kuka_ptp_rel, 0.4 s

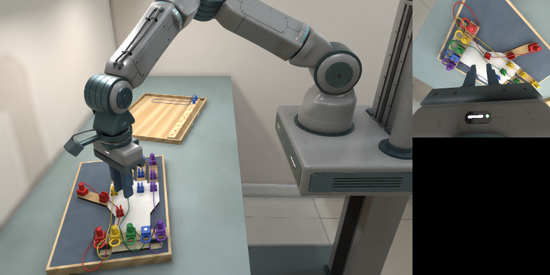R joints 6 59 55 88 -53 62 12, 578 260 115, 1 0 -100, 76 -65 1, 23. Torso joints 573. Base. Camera 389 839 569, 1 -87 -49, -100 0 -1

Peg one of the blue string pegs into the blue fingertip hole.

PTP_REL {A1 13.78, A2 -6.15, A3 -0.81, A4 13.31, A5 0.72, A6 -6.75, A7 4.29}
